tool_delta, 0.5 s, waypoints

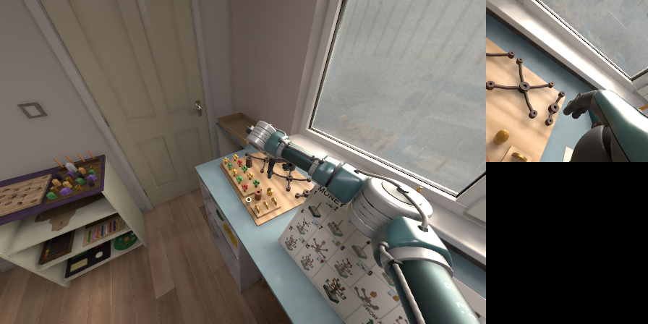R 148 428 490, 4 100 1, 89 -4 46, 82, tips 15 -3 124, 24 92 126, 6 97 125, -10 40 66, -22 39 60. Base. Head 19 38. Camera 1549, 0 61 79, 100 0 0

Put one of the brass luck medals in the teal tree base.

R501495623500500500458t500523500i500478500m500477500r500500501l500500500
